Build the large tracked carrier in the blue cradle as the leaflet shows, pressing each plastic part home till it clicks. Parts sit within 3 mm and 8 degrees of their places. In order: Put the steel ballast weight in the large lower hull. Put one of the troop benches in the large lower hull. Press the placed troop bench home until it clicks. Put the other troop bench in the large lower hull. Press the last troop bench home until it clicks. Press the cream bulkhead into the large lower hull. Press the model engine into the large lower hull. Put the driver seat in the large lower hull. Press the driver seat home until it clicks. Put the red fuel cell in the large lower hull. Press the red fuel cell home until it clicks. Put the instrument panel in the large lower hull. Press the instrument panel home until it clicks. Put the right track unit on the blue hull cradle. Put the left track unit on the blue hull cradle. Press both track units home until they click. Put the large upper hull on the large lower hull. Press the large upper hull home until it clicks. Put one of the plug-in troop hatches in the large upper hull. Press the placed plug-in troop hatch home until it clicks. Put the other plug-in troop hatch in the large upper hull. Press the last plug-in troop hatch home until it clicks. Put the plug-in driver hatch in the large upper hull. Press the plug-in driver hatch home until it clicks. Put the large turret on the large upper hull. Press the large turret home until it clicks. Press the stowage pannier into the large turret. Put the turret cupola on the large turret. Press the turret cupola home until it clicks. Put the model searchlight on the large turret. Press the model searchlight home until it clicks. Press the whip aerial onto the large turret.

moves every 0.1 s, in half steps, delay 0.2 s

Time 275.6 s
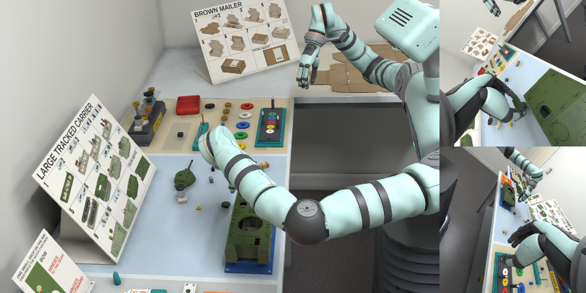C532 R548681630500600500437500423026t512520604i518559605m504559606e607690665 L489705534498600500487500401015t513480604i512442605m505463558e528673454

L529500404500502500500
L527498405
L527500408
L524500416
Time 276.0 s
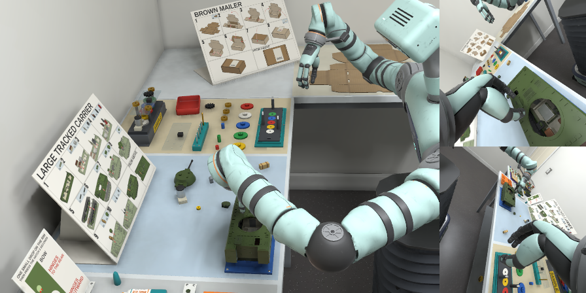C532 R548681630500600500437500423026t512520604i518559605m504559606e607690665 L495705513498600500486500401015t513480604i512442605m505463558e537672435

L521502429
L518506445
L511510463
L507512480
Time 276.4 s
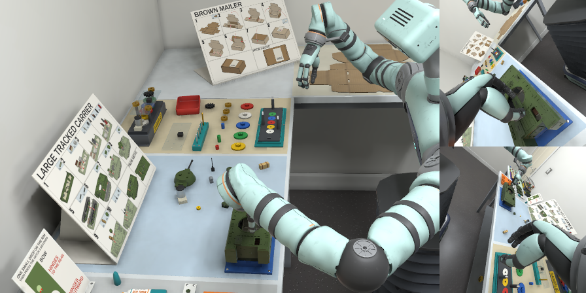C532 R548681630500600500437500423026t512520604i518559605m504559606e607690665 L500705495498600500486500401015t513480604i512442605m505463558e547670422

L504510491500502500500
L502506499
hold
L502498499
